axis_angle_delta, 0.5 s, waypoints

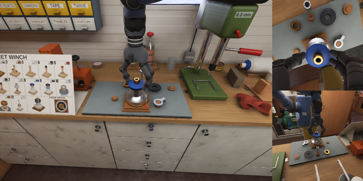R 619 79 158, 0 -2 -100, -32 -95 2, 73, tips 0 -48 176, 15 47 178, -15 48 178. Camera 139 11 499, 77 11 -63, 14 -99 0

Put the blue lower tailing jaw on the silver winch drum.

position: 0.0 0.0 -1.0; gripper: 5.8; thumb: 0.0 1.5 -0.2; index: 0.0 -1.2 -0.1; middle: 0.0 -1.2 -0.1
